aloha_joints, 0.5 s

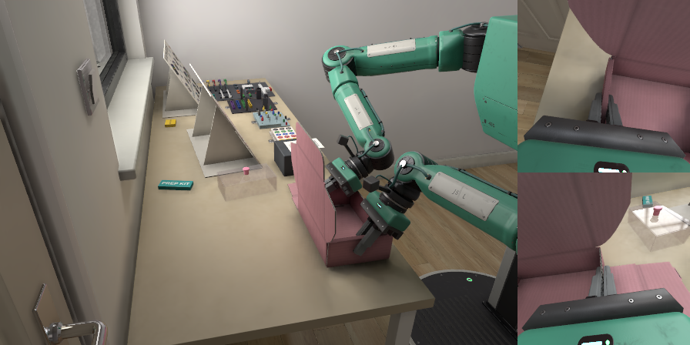R joints 80 32 -116 116 5 -79 110, 607 -110 46, 87 1 -49, 1 -100 0, 2. L joints 68 37 -89 116 35 -82 82, 581 118 46, 56 1 -83, -2 -100 -3, 9. Torso joints 592. Base. Camera 930 758 625, -17 -86 -48, -98 21 -3
[1.190, 0.643, -1.558, 2.022, 0.610, -1.434, 1.423, 0.08, 1.395, 0.566, -2.019, 2.029, 0.079, -1.375, 1.924, 0.02, 0.592, 0.000, 0.000, 0.000]

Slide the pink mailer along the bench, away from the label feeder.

[1.157, 0.617, -1.607, 1.974, 0.551, -1.418, 1.454, 0.08, 1.371, 0.552, -2.038, 2.012, -0.014, -1.413, 1.955, 0.00, 0.590, 0.000, 0.000, 0.000]
